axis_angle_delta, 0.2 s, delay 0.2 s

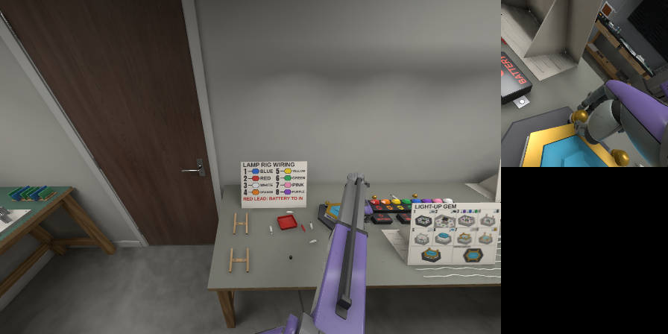R 497 -572 937, 0 -1 -100, -100 -5 0, 17, tips 16 31 121, 24 64 123, 6 63 122, -8 29 64, -17 31 57. Base. Camera 43 150 1703, 80 -17 -57, -21 -98 0

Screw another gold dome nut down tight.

position: 0.0 0.0 0.1; rotation: 0.20 0.10 -0.97 1.9; gripper: 0.2; thumb: 0.4 1.3 -0.4; index: -0.2 -0.6 -0.2; middle: 0.0 -0.6 -0.2; ring: 0.0 0.0 -0.1; little: 0.0 0.0 0.1
base: 0.0 0.0 0.0
